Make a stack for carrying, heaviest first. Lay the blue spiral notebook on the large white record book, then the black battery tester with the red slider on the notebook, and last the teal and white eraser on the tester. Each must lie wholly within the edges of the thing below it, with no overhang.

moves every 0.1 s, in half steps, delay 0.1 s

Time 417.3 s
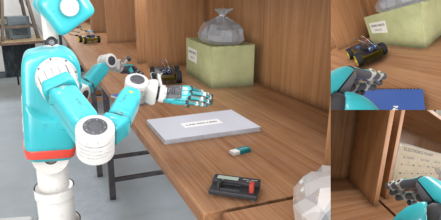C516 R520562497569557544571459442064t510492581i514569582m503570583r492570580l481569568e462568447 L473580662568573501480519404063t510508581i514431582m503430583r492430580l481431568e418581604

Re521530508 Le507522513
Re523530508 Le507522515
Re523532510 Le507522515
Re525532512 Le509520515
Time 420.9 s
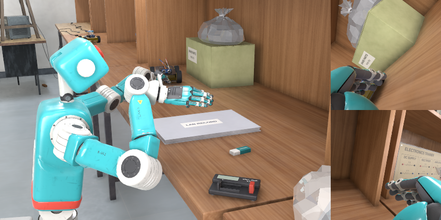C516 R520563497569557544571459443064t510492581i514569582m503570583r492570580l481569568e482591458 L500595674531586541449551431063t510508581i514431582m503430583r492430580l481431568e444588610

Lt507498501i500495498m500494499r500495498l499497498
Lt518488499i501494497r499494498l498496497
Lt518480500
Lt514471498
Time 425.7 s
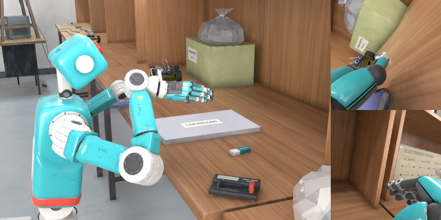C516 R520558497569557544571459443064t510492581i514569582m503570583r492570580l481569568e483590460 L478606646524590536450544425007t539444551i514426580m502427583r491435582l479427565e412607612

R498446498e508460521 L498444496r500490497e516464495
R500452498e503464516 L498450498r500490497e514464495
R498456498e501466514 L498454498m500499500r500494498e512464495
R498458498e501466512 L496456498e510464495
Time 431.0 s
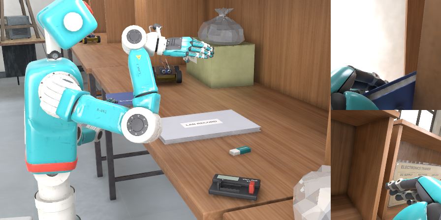C516 R520533497569557544571459443064t510492581i514569582m503570583r492570580l481569568e485569471 L448606651551499586500600501012t510481582i513459583m502460583r492460581l481460572e413608577

L498496500t500499500i500502500m500502499r500502499l501501500
L498474500t502486495i500508497m500506499r500504498l500501500
L498448500t504473486i500515493m501510497l500502500
L498432498t505465477i499518490m501511495r501504498l500503499
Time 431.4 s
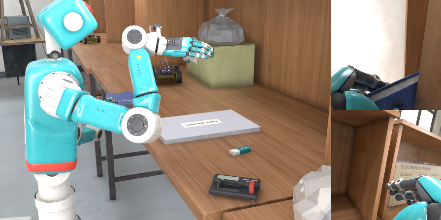C516 R521533497569557544571459443064t510492581i514569582m503570583r492570580l481569568e485569471 L448604652551500586500600500010t510481582i514462583m502461582r492461580l482460572e413609576

L498426496i499518490r501504498
L499424494500502500500t503467479i498520489m500511494
L501426486500506500500t502469480i498522488m499512494r500503499
L508438459502520500500i499523487m499512493
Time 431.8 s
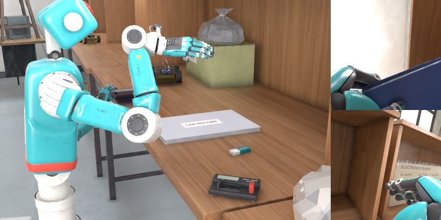C516 R520533497569557544571459443064t510492581i514569582m503570583r492570580l481569568e485569471 L448590651552500586500600500006t513477581i514460583m504462583r492463579l482463571e410609574

L518452432502538498500t499469480m498511494
L524472412502550498500
L528486401502556498500
L529494397502560498500
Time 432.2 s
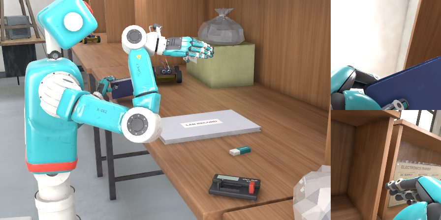C516 R520533497569557544571459443064t510492581i514569582m503570583r492570580l481569568e485569471 L452580639570501571500600499005t517478581i513461583m505465582r492466578l482463571e399608572

L531496397502560498500t495469480m498508496r500501500
L531498397502560498500
L531498397502560498500
L533496397502560500500
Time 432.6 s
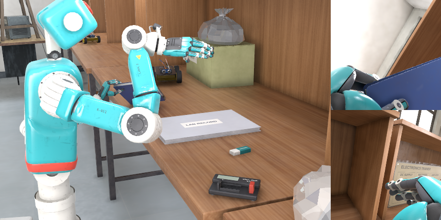C516 R520533497569557544571459443064t510492581i514569582m503570583r492570580l481569568e485569471 L460580616593501536500600499005t516478581i513460583m502466582r492466578l482463571e388604571

L533496399502560498500t495469480i500523487r500501500
L533496399502560498500
L533498399502560498500
L532504403502558498500
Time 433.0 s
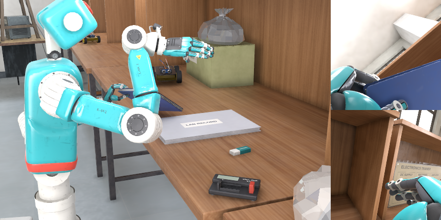C516 R521533497569557544571459443064t510492581i514569582m503570583r492570580l481569568e485569471 L467579594600501493499600499005t515478581i513460583m501466582r492467578l482463571e385600577

L528514411502552498500
L519534440502536498500t495469480m503509494r500501500
L509554469502520498500e530516495
L503564488500510498500m503511493r501504498
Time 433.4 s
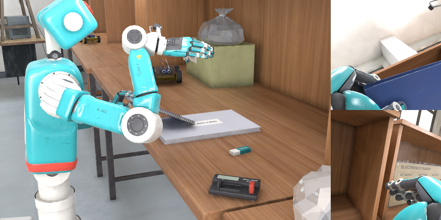C516 R521533497569557544571459443064t510492581i514569582m503570583r492570580l481569568e485569471 L473583575591501459499600500006t513478581i513460583m500464582r492466579l482463571e390601584

L499564494t498469481i499522488r501506497
L498556498
L498546500t499467480i499519490m501511494
L500536500t500466479i499517491m500510495r502507497
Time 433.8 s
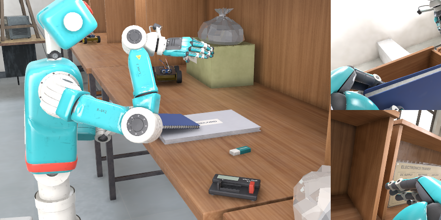C516 R520533497569557544571459443064t510492581i514569582m503570583r492570580l481569568e485569471 L473596574590500455500600499007t509480582i514463582m503463582r491464580l482463571e394604580

L500528498
L498514498
L498504500t504465479i499515492m502510494r501508496
hold
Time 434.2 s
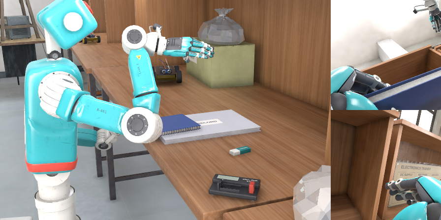C516 R520533497569557544571459443064t510492581i514569582m503570583r492570580l481569568e485569471 L473602574590499455500600499007t506481582i513464582m501463582r492463580l481462572e396605579

hold
Lt502471486i499511494m499507496r501507497
Lt500489497i499504498m498503499r500502499
Lt499501500i499499500m498499500r500499500l500499500
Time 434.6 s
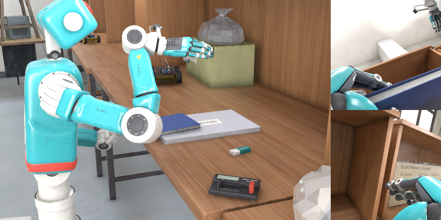C516 R521533497569557544571459443064t510492581i514569582m503570583r492570580l481569568e485569471 L474602574590500456500600499007t507481582i515464582m505463582r492463580l482462572e396605579

Lt499503499i498497500m500497500r500497500l499498500
Lt499504499i499495500m500495500r500496500l499495500
Lt501510499i499486500m500489500r500488500l499487500
Lt502507500i500485500m500487500r501489500
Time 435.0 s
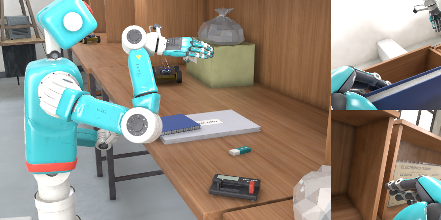C516 R520533497569557544571459443064t510492581i514569582m503570583r492570580l481569568e485569471 L473602574590500456500600499014t507484582i514460582m504460582r491460580l481460572e396605580

Lt503504500i500491500m499491500r500491500l500491500
Lt502500501i500498500l501496500
Lm499500500
hold
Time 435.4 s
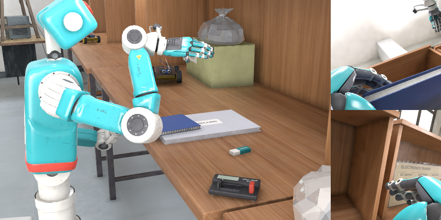C516 R521533497569557544571459443064t510492581i514569582m503570583r492570580l481569568e485569471 L473602574590500455500600499032t509490582i514448582m503448582r492449580l481447572e396605580

hold
L496500496500498502500
L480498480503488510500
L465496463506478522500
L468484455509464537500
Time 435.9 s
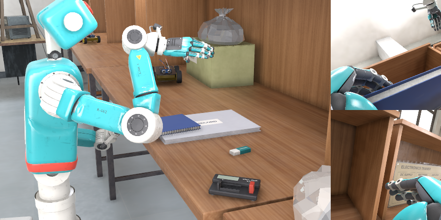C516 R521533497569557544571459443064t510492581i514569582m503570583r492570580l481569568e485569471 L472602572591503459497600500031t509490582i514449583m502449582r491448580l482447572e393604578

L486472457512456547500
L510470473512458543500
L527474492509468535500
L541484508506482526500
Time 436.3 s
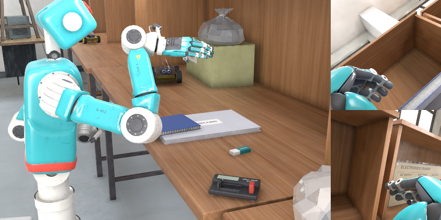C516 R520533497569557544571459443064t510492581i514569582m503570583r492570580l481569568e485569471 L469599565594533486467594503031t509490582i514449583m502449582r491448580l482447572e380599568

L550494518504492518500
L556500523501498514500
L556500523501500512500t500498499
L556498521501500512500
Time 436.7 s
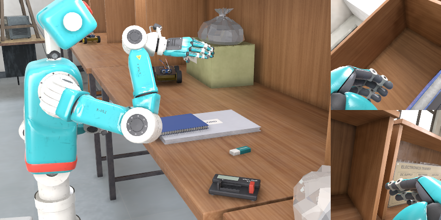C516 R521533497569557544571459443064t510492581i514569582m503570583r492570580l481569568e485569471 L480597568588547495453588502032t510490582i514449583m502449582r491448580l482447572e388603576

L556498519499500512500
L556498519499500512500
L556498519501500512500
L556498519501500514500
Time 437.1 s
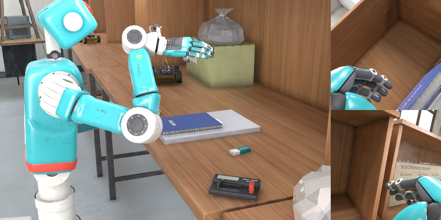C516 R521533497569557544571459443064t510492581i514569582m503570583r492570580l481569568e485569471 L492597572583555495445584502031t510490582i514449583m502449582r491448580l482447572e402604586

L552498518501500512500
L531498509501500506500t500498501
L508498503
hold
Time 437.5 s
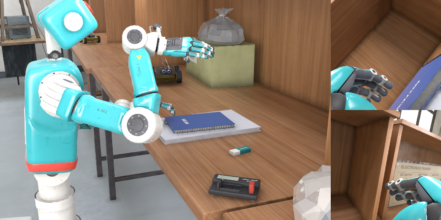C516 R521533497569557544571459443064t510492581i514569582m503570583r492570580l481569568e485569471 L503598575579561495439579503031t510490582i514449583m502449582r491448580l482447572e413601592

hold
hold
Rt500498499i500503498m500501499
Rt500492496i500509495m500506497r500504498l500501499
Rt499487493i500514492m500511494r500510495l500505497
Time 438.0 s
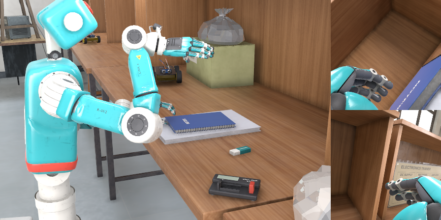C516 R521533497569557544571459443064t510492581i514570582m503570583r492570580l481569568e485569471 L503597575579561495439579503030t510489583i514449583m502449582r491448580l482447572e414601592

Rt499486490i500515490m500512492r500512493l499511491 Lt500500499
Rt500490491i500510492m500512491r500512492l498512489
Rm500509493l498511489
Rm500505496r500506495
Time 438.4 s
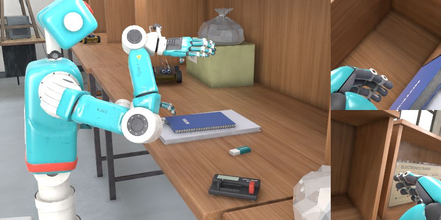C516 R521533497569557544571459443064t509477572i514585572m503583574r492582574l481577561e485569471 L503598575579561495439579503030t510489582i514449583m502449582r491448580l482447572e413601592

hold
R498504496502504502500r500502498 L498494500
R505528484505518510500 L496468502500498500500
R513556469508534519500e486522483 L493440511498496500500
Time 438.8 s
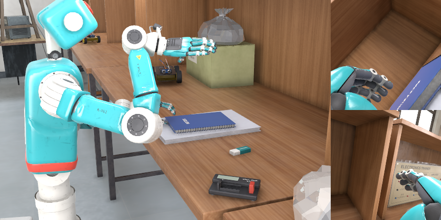C516 R521533497569557544571460442064t510476569i514587570m503588571r492588569l479583554e484569471 L503597575579561495439579503030t510489582i514449583m502449582r491448580l482447572e414601592

R520580456510548527500e471504440 L477434538492490499500
R524596448513556533500e460476413 L460442570486484495500
R525606440513562535500e463460425 L449454587480480496500
R526606435515564537500e478462458 L448462591480478496500
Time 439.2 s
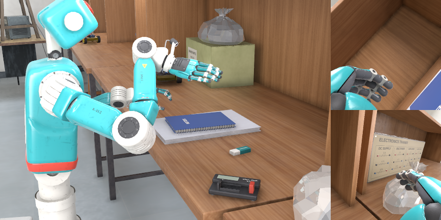C516 R525549488569568527555476420064t510476569i514587570m503588571r492588568l479584554e479569460 L499585583580560497440580494030t510489582i514449583m502449582r491448580l482447572e411596599

R529606437515564537500e492474483 L453468584482480496500
R529606439513564535500e506492505 L462474570486482495500
R529604439513564535500e516512523 L478486542492490497500
R527602439513560535500e523522536 L491496515496496498500
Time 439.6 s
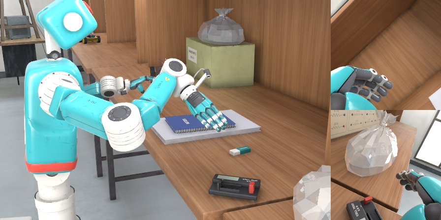C516 R531572474556583505515496401064t510476569i514587570m503588571r492588568l479584554e476563454 L489578600581558501444579476030t510489582i514449583m502449582r491448580l482447572e400590603

R524590448513552531500e524518540
R518572458510542523500e526514544
R508540477505526514500 L496498500
R499514492
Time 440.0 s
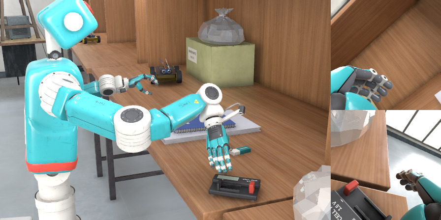C516 R536592463536593495477504403064t510476569i514587570m503588571r492588568l479584554e480567461 L489578602582558501445579473030t510489582i514449583m502449582r491448580l482447572e399589603

hold
hold
hold
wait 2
R496498502
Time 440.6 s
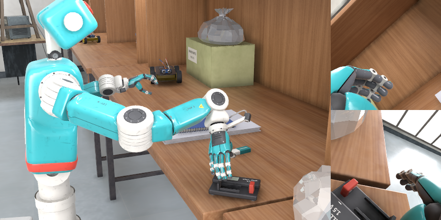C516 R537594462533594494472504404064t510476569i514587570m503588571r492588568l479584554e481568463 L489578603582558501445579473030t510489582i514449583m502449582r491448580l482447572e399589603

hold
R496498500
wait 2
R504522498t500505506i500488509m500488509r500488509l502490510
R510546495t500511509
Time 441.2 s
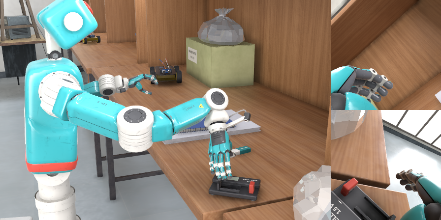C516 R536594462533594494472504404064t510476569i514587570m503588571r492588568l479584554e481568463 L489578603582558501445579473030t510489582i514449583m502449582r491448580l482447572e399589603

R512550495498498498500i500488508m500488508r500488508l502490509
R508540495t500508504i500487506m500488505r500486505l501490508
R502522498500500500500t500504502i500487504m500488503r500487503l500490507
Rt500503502i500489503m500489502r500489502l500491506
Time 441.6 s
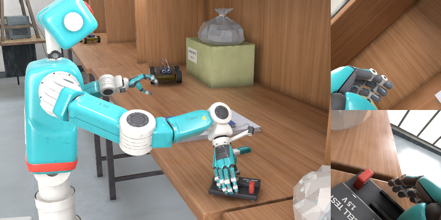C516 R539603461534594494473503404064t510486578i514573580m503574580r492573578l482572565e481571465 L489578603582558501445579473030t510489582i514449583m502449582r491448580l482447572e399589603

Rt500497499m500493501r500493501l500497502
Rt500494496i500497501m500499501r500494500l500502499
Rt500510503i500492502m500497501r500496500l500501499 L498500500
Rt501524506i500484501m500493500r500496500l500499501
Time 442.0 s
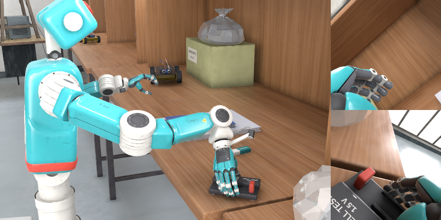C516 R539604461534594494473503404064t510483577i514564583m503564583r492562580l482565569e482571466 L489578602582558501445579473030t510489582i514449583m502449582r491448580l482447572e399589603

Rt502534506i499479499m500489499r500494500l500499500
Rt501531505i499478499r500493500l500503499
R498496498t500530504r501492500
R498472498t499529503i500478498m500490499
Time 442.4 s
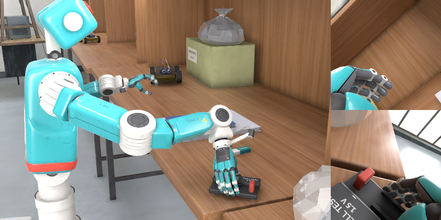C516 R539604461534594494473504404064t512488579i513563583m502563583r491562580l482566569e482571466 L489578603582558501445579473030t510489582i514449583m502449582r491448580l482447572e399589603

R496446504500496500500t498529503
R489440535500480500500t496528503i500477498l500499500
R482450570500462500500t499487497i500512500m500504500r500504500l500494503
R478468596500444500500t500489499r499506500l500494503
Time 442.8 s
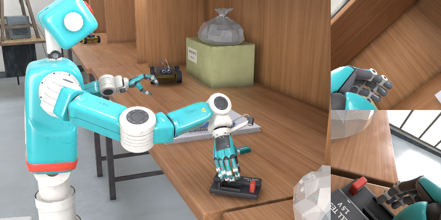C516 R539595464534594496479503402025t510513583i513542582m502554582r492555580l482568568e482569465 L489578602582558501445579473030t510489582i514449583m502449582r491448580l482447572e399589603

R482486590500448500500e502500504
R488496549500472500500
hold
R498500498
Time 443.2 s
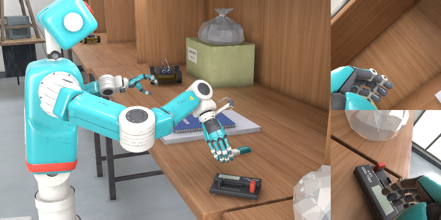C516 R536591481534594506510503401048t510502582i513559583m502560582r492560580l482562571e482568464 L489578603582558501445579473030t510489582i514449583m502449582r491448580l482447572e399589603

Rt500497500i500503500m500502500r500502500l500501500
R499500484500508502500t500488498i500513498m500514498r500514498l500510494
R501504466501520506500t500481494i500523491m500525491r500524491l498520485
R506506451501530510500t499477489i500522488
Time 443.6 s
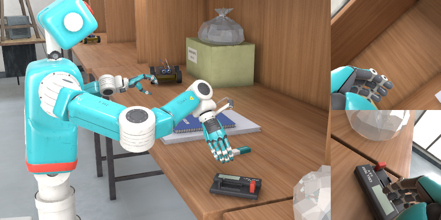C516 R536591480533594506508503400056t510498582i513564583m502564582r491564580l482565570e482568464 L489578603582557501445579473030t510489582i514449583m502449582r491448580l482447572e399589603

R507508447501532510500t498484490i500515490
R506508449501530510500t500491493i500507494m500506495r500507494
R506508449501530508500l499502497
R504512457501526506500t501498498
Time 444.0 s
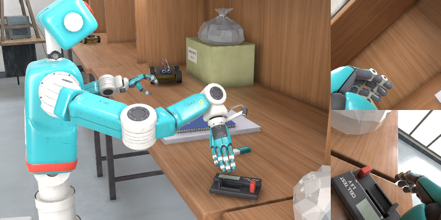C516 R538593469527596500486504401064t509477572i514586571m502586573r491585571l480582556e483567466 L489578603582558501445579473030t510489582i514449583m502449582r491448580l482447572e399589603

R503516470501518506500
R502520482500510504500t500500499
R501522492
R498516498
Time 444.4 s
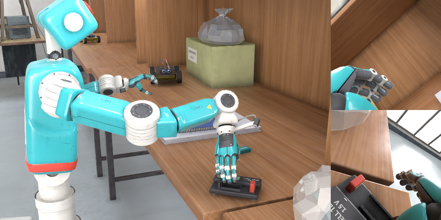C516 R539597462522597497472504404064t510475570i514587570m502587571r491588568l480582556e485566469 L489578603582558501445579473030t510489582i514449583m502449582r491448580l482447572e399589603

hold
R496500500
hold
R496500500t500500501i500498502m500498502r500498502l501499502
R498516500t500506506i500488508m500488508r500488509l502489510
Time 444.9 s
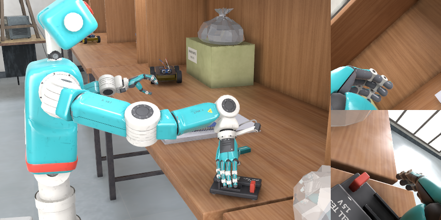C516 R539599462522597497472503404064t510476570i514587570m502587571r491588568l480582556e485567470 L489578603582558501445579473030t510489582i514449583m502449582r491448580l482447572e399589603

R502536500500502500500t500511508i500488508m500488508
R502534500i500488508m500488508r500488508l501490509
Rt500507504i500489506m500488505r500488505l500490506
Rt500504502i500489504m500488503r500488503l500491505
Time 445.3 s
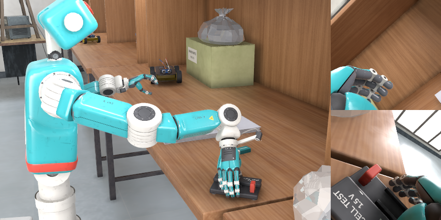C516 R540605462522597497471503404064t510484577i513574579m502575580r491575578l481571566e485569472 L489578603582558501445579473030t510489582i514449583m502449582r491448580l482447572e399589603

Rt500494496i500488502m500488501r500489502l500492504
Rt500500499i500498501m500501500r500498501l500501500
Rt500505502m500505500
Rt500511505i500495502m500498501r500497500l500499501
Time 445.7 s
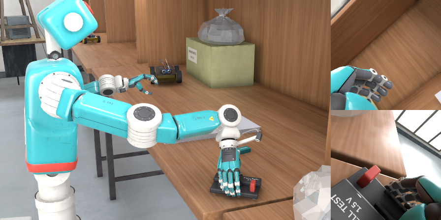C516 R540605462522597497471503404064t510482576i513566583m502566582r491565580l481564570e485569472 L489578602582558501445579473030t510489582i514449583m502449582r491448580l482447572e399589603

Ri500494501m500496500
hold
Rt499507503i500494501m500498500r500498500
Rt499509503
Rt499511503i500494501r501498500l501500500
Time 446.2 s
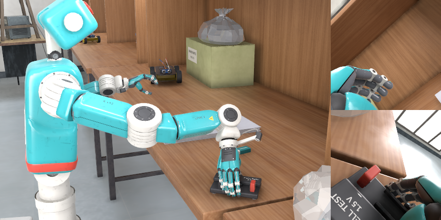C516 R540605462522597497471503404064t511486578i514565583m502565582r491564580l481563571e485569472 L489578603582558501445579473030t510489582i514449583m502449582r491448580l482447572e399589603

Rt499511503i500492501m500497500r501497501
R496480498i500490502m501495501r501495501
R496452500t498509502i500488502m501494500l500498501
R492440525500486498500t497510502i500486502m500493500r500495501
